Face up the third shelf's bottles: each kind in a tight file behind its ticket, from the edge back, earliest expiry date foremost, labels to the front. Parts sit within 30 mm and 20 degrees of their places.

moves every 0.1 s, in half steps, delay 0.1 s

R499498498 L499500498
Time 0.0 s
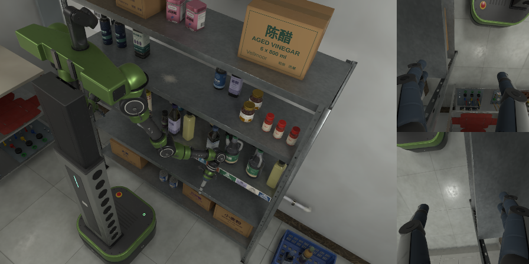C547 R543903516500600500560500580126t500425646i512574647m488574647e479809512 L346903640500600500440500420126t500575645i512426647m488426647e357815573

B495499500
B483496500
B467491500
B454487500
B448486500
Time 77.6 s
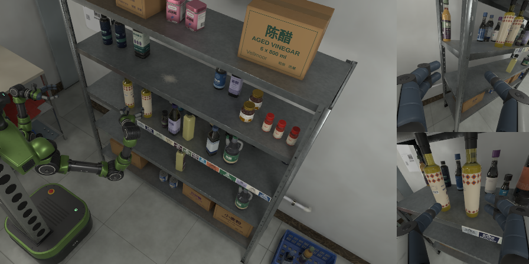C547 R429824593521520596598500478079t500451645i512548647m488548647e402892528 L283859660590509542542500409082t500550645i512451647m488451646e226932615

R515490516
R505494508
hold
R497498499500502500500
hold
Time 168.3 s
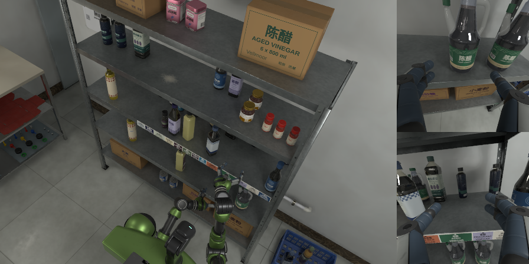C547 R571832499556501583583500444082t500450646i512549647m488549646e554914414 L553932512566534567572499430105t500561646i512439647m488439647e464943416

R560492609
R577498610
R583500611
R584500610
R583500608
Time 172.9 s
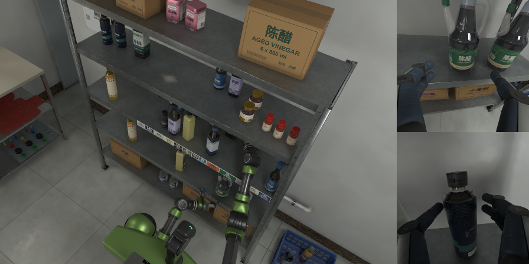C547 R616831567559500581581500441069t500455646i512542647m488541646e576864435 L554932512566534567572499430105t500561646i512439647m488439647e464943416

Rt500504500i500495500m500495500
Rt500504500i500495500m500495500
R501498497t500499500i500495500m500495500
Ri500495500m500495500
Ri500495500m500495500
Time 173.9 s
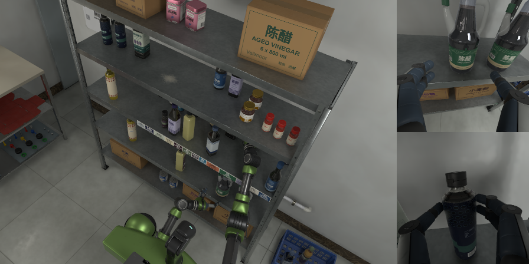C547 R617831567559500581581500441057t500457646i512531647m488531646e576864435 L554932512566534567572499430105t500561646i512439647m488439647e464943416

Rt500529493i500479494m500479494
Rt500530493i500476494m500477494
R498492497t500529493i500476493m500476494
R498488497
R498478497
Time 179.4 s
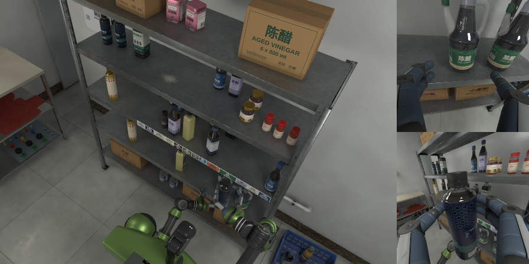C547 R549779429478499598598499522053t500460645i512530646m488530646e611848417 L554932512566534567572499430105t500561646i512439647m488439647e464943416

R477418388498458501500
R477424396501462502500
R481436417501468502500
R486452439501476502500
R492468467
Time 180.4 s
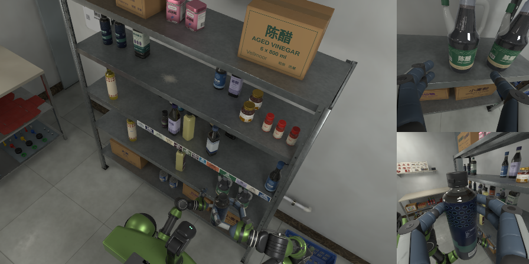C547 R543761402447500585585499553053t500460645i512530646m488530646e632830387 L554932512566535567572499430105t500561646i512439647m488439647e464943416

hold
R497498499
R497500502
hold
hold
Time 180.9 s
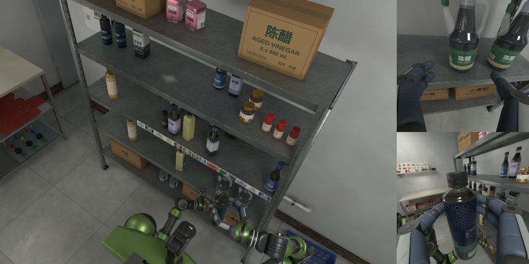C547 R543761402447500585585500553053t500460645i512530646m488530646e632830387 L554932511566535567572499430105t500561646i512439647m488439647e464943416

hold
hold
L493498490
L487498480
L476500468503500501500
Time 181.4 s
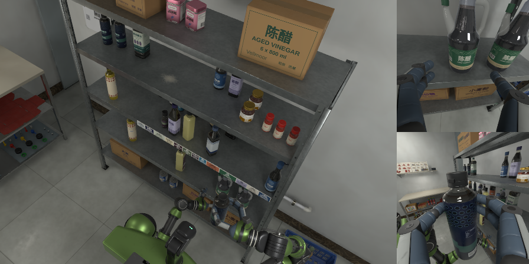C547 R543761403447500585585500553053t500460645i512530646m488530646e632830388 L554932511566535567572499430105t500561646i512439647m488439647e464944415

L471500459
L471500459
L476498468500502500500
L485498481
hold
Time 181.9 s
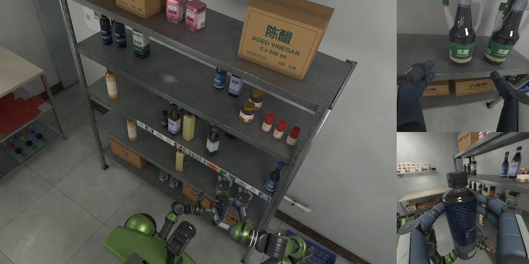C547 R543761402447500585585500553053t500460645i512530646m488530646e632830388 L549932504565534567572500430105t500561646i512439647m488439647e460944409

Rt500528494m500475492 L498498497
hold
hold
B500501500
B500506500
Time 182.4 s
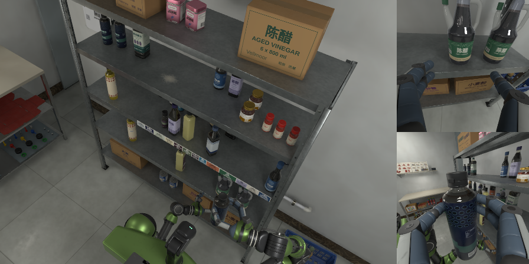C547 R543761403447500585585500553053t500460645i512530646m488530646e632830388 L548932503566534567571500430105t500561646i512439647m488439647e460944408

B501512500
B501520500
B501527500
B502534500
B502539500
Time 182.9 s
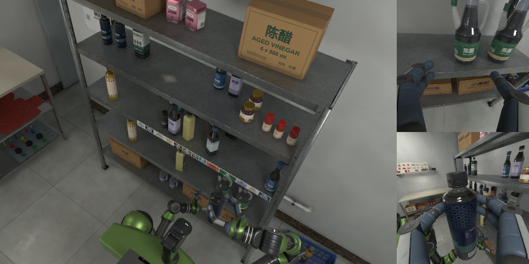C547 R537761407447500585585500553053t500460645i512530646m488530646e626830393 L542932507566534567571500430105t500561646i512439647m488439647e454944412

B502544501
B502550501
B503556500
B503560500
B504564500
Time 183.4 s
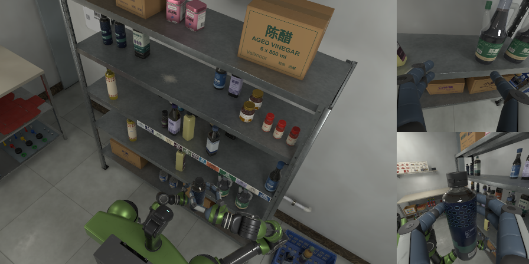C547 R518761420447500585585500553053t500460645i512530646m488530646e607830406 L523932521566534567571500430105t500561646i512439647m488439647e435944426

B504568501
B504571500
B503574501
B504576500
B504577500
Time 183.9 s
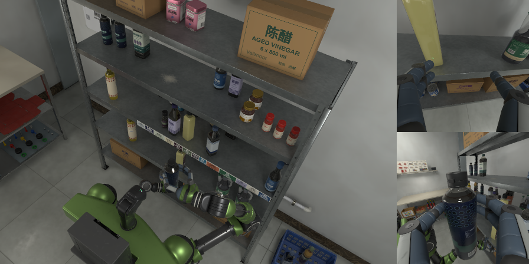C547 R490761442447500585585500553053t500460645i512530646m488530646e579830427 L495932542566534567571500430105t500561646i512439647m488439647e406944447

B504577500
B504578501
B504577501
B504576501
B504574500
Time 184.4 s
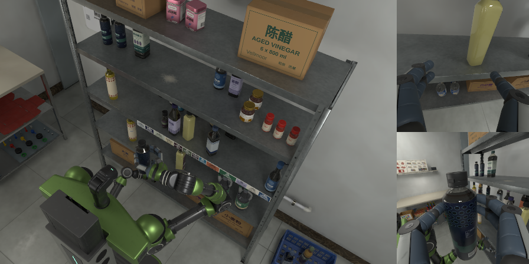C547 R457761465447500585585500553053t500460645i512530646m488530646e547830451 L462932566566534567571500430105t500561646i512439647m488439647e374944470

B504572500
B503569500
B503566501
B503562501
B503557500
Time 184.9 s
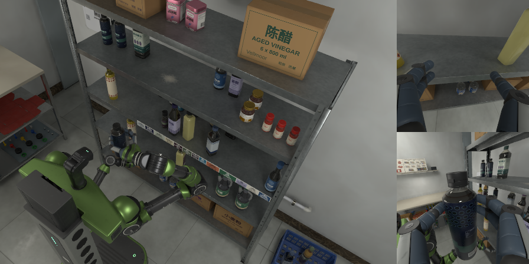C547 R428761487447500585585500553053t500460645i512530646m488530646e517830473 L432932587566534567572500430105t500561646i512439647m488439647e345944492

B503552500
B503547500
B502541501
B501535500
B501528500
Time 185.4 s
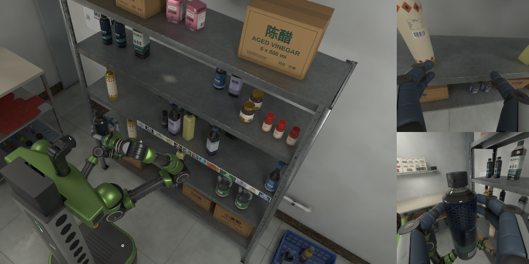C547 R406761503446500584584500554053t500460645i512530646m488530646e496830488 L411932603566534567572500430105t500561646i512439647m488439647e323944507

R501498494501500502500 B501522500
B501515500
R502498496 B501508500
hold
hold
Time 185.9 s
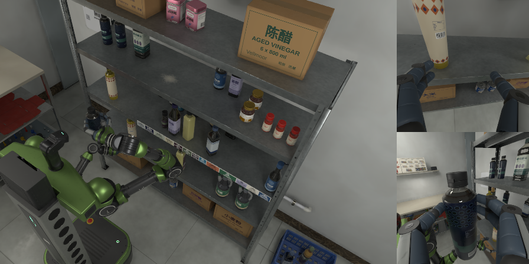C547 R398761509446500584584500554053t500460645i512530646m488530646e488831494 L403932609566534567572500430105t500561646i512439647m488439647e315944513

hold
hold
hold
R506510501500502500500
R520524501500506500500
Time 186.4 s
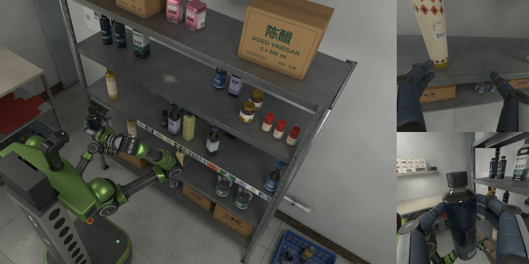C547 R399761508446499584584500554053t500460645i512530646m488530646e488831494 L403932609565534567572500430105t500561646i512439647m488439647e315944513

R543550503500512500500
R561572506500516500500
R574590507500520500500
R582600509500522500500
R583602510500522500500
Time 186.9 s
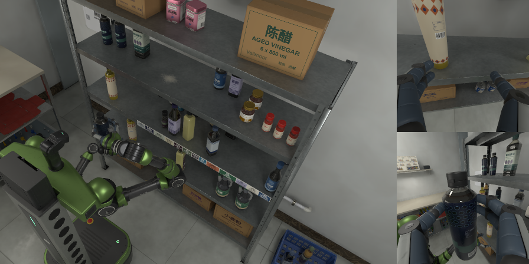C547 R410775510455499589589500545053t500460645i512530646m488530646e495849483 L403932609565534567572500430105t500561646i512439647m488439647e315944513

R583604510500522500500
R583602510499522498500
R583604510499522498500
R583602510499524498500
R581604511500524500500
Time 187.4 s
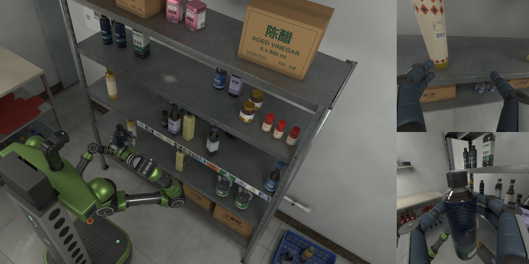C547 R429798513470499596596500530053t500460645i512530646m488530646e494880471 L403932609565534567572500430105t500561646i512439647m488439647e315944513

R581602511498524501500
R583602510498522501500
R583602510497522499500
R583602510499522498500
R581602511499524498500
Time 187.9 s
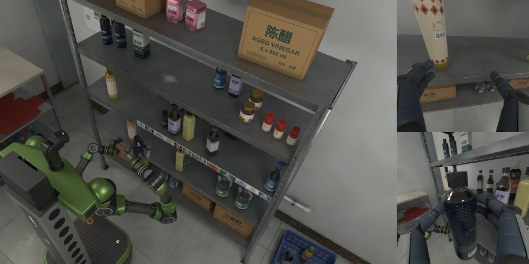C547 R446818515485499599599500515053t500460645i512530646m488530646e483903464 L403932609565534567572500430105t500561646i512439647m488439647e315944513

R583602513500524500500
R581602511500524500500
R583602510498522501500
R583602510497522499500
R584602512497522499500
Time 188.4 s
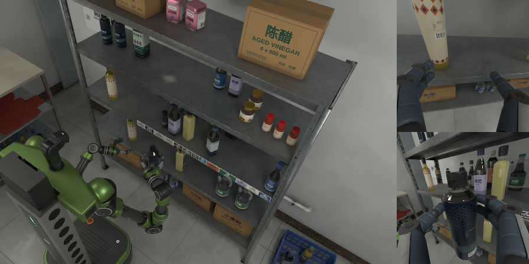C547 R465841518502499600600500498053t500460645i512530646m488530646e463925459 L403932609565534567572500430105t500561646i512439647m488439647e315944513

R583602513499524498500
R583602513500524500500
R581602511500524500500
R584602512498524501500
R584602512500524500500
